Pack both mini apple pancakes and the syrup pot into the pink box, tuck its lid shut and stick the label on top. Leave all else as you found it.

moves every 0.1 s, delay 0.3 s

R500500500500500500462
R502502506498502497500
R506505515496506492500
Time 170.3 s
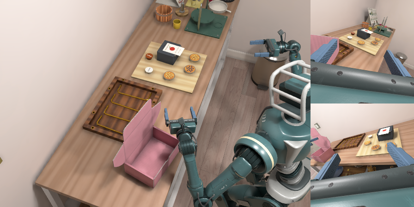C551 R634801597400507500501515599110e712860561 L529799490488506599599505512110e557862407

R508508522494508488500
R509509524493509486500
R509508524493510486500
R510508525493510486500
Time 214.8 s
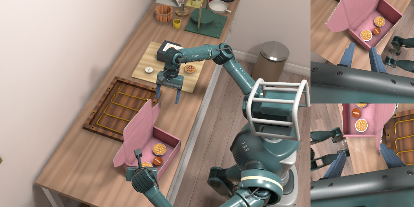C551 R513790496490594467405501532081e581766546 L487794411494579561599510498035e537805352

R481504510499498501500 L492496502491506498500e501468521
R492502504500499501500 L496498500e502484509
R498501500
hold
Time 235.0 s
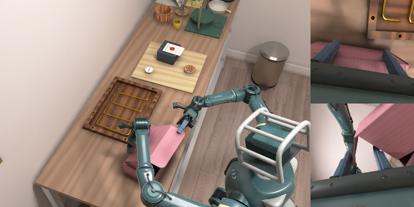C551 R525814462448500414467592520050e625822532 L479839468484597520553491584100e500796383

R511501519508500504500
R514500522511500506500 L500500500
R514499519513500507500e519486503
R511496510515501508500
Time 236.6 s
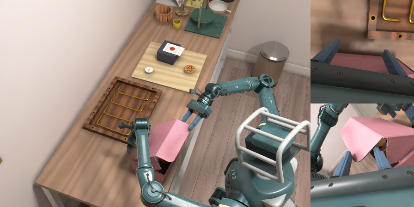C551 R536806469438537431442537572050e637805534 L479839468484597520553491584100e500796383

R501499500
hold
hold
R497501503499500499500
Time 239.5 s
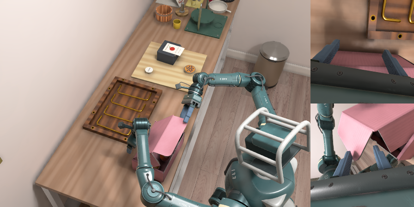C551 R533805476460547422470574560050e626801533 L479839468484597520553491584100e500796383

R504493498508498515500 L511500511500495501500e505494511
R502494496509498516500 L511500510500495500500
R502494496509498516500 L510499505500496500500
R502494496509498515500 L508500500
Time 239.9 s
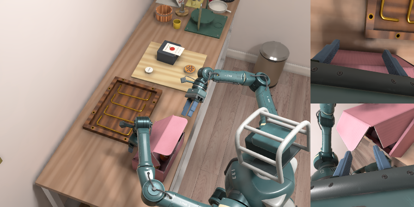C551 R537803483456547424461566564050e632801533 L481839470483597520550491586100e501796385

R502493495509498515500 L505500498
R502494495508498515500 L502500499
R502495496507498514500
R502495497506498512500
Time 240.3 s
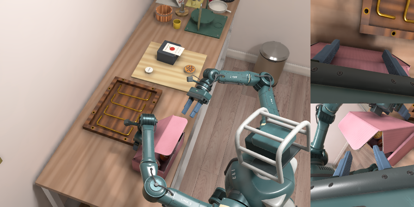C551 R538800481447546429445545570050e637801533 L485839472482597519546491589100e502794387

R501496498504499507500
hold
hold
hold
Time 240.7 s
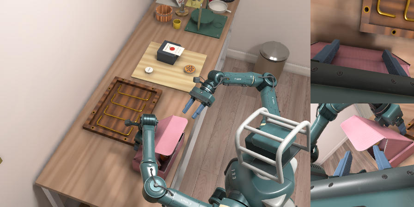C551 R539798479440542432436525573050e640802533 L486839472482597519546491589100e502794387

R495497490500499500480
R489495480
R485498471
R484502467
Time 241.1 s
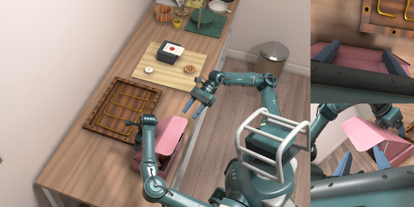C551 R539797479439542433435523573050e641802533 L486839472482597519546491589100e502794387

R487506470
R491509477
R496513486
R499516493
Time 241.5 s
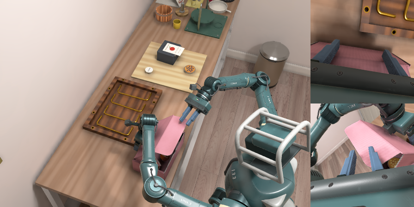C551 R532797466440542432434522572030e631800533 L486839472482597519546491589100e502794387

R501518498e505503501
R501518500
R499518501
R497519501
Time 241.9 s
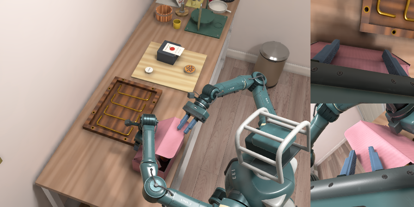C551 R531803460440542432434522572030e627800533 L486839472482597519546491589100e502794387

R496518502
R496515502
R496509502
hold
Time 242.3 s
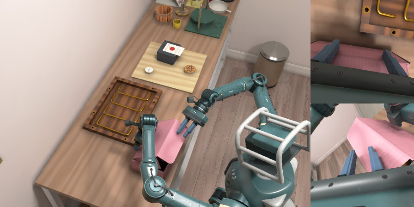C551 R530810460440541432434522572029e628803533 L486838472482597519545491589100e502794387

hold
hold
R496505502502500504500
R493509504504500508500
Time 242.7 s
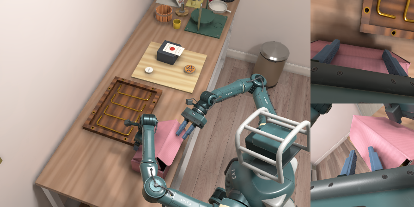C551 R530814460440541432434522572029e628805533 L486838472482597519545491589100e502794387

R491511505505500510500
R490511505506501512500
R493511504506501512500
R496511502505501511500
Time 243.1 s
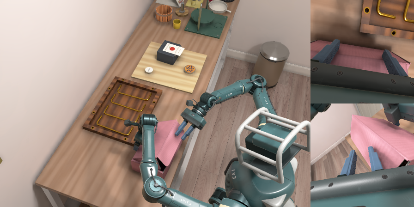C551 R528816461437539433432515572029e628806533 L486838472482597519545491589100e502794387

R498512501504501509500
R500512501503500507500
R501513500503500505500
R502513500502501504500
